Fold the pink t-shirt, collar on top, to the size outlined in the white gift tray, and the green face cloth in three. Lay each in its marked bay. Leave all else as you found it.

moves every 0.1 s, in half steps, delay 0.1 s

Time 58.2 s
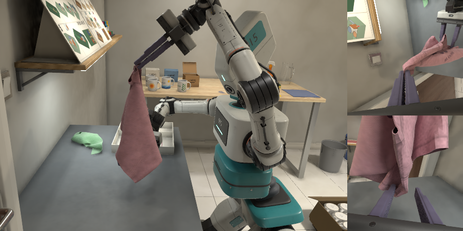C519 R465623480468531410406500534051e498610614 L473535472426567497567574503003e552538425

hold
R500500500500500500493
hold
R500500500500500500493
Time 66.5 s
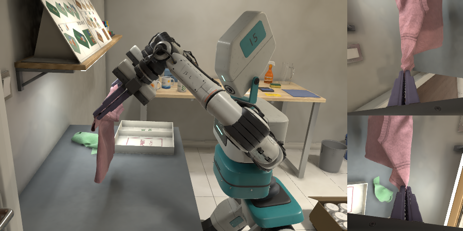C519 R441570542426568497432426497003e514550610 L445570454427568496568573503003e544557411

R455526500499500512500 L455526498499500512500
R459528499500500510500 L459530499500500510500
R462532498499500506500 L462532498501500506500
R467530499499500504500 L467530499501500504500
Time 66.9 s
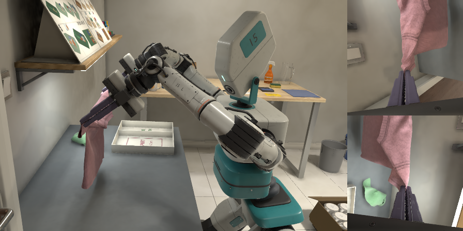C519 R432576542421562496438421497003e512554612 L435576454421562497562579503003e541562409

R473526500501500504500 L474526498499500506500
R480522500501500504500 L480522500
R484518499499500504500 L484518499
R490512500 L490512500502500502500
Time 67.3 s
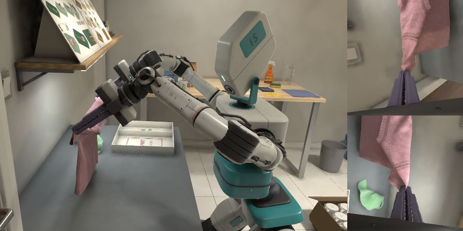C519 R426582541420559496441420497003e509557611 L430582453420560496560580502003e539565409

R494506501500500502500 L494506501
R498502500
hold
hold
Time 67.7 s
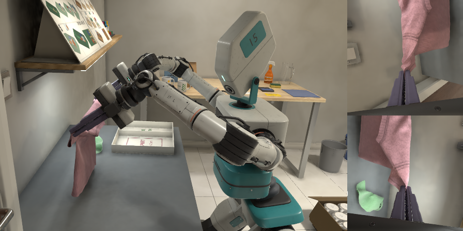C519 R425583541419559496441419497003e508558612 L429583453419559497559581503003e538566409

hold
hold
hold
hold
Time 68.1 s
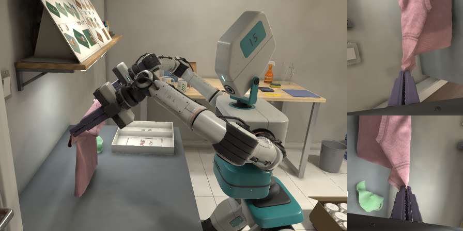C519 R425583541419559496441419497003e508558612 L429583453419559497559581503003e538566409

R502498500
hold
hold
hold
R504502501500500498500 L504502499
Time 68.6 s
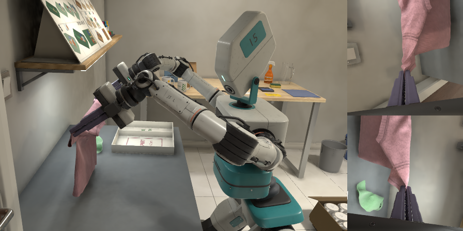C519 R425583541419559496441419497003e508558612 L429583453419559497559581503003e538566409

R508506500 L510506500498500498500e506494499
R518510500501500496500 L518510500499500496500e509492498
R526516502501500494500 L526514502499500494500
R534520501500500492500 L535522499500500490500
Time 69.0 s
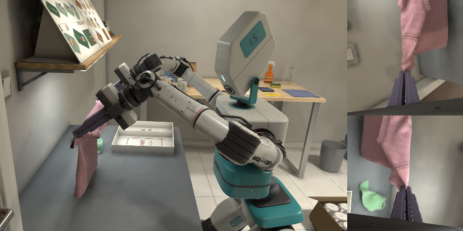C519 R428585541421561496439420497003e509558612 L432585454420561496561580502003e539565409

R543526501501500488500 L543528501501500488500
R549532502501500486500 L549532502501500488500
R551536501499500485500e506498510 L551536501501500486500
R551540503500502484500e506498510 L551538501501500484500
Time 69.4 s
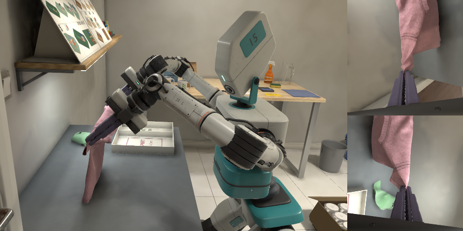C519 R437591542426567496433426497003e510558615 L441591454426567497567574503003e542566406

R551542501501500484500e503502507 L549540502501500484500
R549544501501500484500e501504506 L549544502500498484500
R547546502500500484500 L547544502500500484500
R547546502500500484500 L547546500500500484500
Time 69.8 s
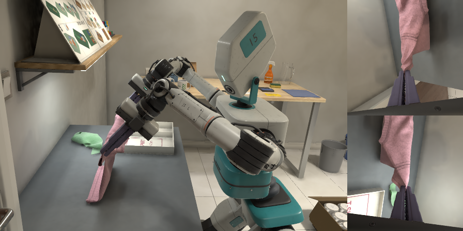C519 R448600542434575497425434497003e510559617 L452600455434575497575566503003e545568403

R545546502501500484500 L545548500501500484500
R545546500501500484500 L547548502501500484500
R545546500501500484500 L547546502500500484500e510506492
R547546502501500484500 L547546502500500484500e510504494
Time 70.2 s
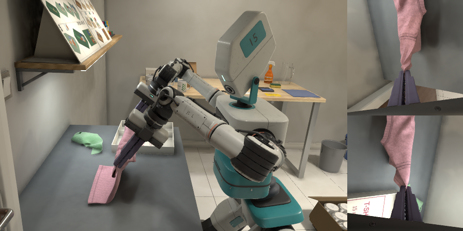C519 R458610543443582497418443496003e510561618 L462610455443582498582557504003e548571401

R546546504500500484500 L545546500501500484500e510508492
R547546502500500484500 L547546500502500482500
R547546500500500482500 L547546502500500482500
R547544500502500482500 L547544502500500484500
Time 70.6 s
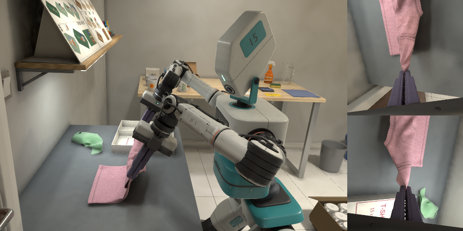C519 R468620543453588498412453496003e509564619 L472620455454589498588546504003e550572399

R547544502501500484500 L547544502500500484500
R549544502501500484500e497508503 L547544502501500484500
R547544502500500484500e497508503 L547544500501500484500
R545540500500500484500 L545542500500500484500
